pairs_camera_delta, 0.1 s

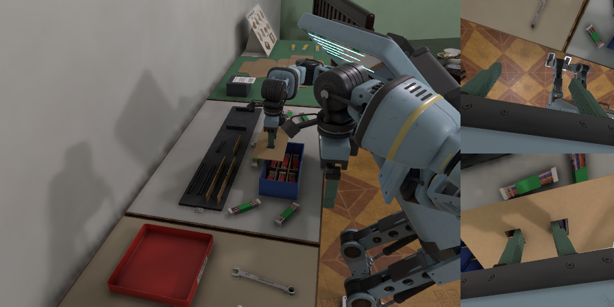R 156 -43 1292, 5 83 56, 26 -55 79, 43. L 198 59 709, 4 83 55, 17 -55 82, 110. Base. Camera 781, -4 -83 -55

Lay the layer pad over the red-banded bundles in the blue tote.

R: position x=+16 y=+27 z=-42 rotation rx=-0.2 ry=+0.0 rz=-0.1 grip=-10 | L: position x=+0 y=+0 z=+0 | base forward=+0 left=+0 turn_left=+0.0
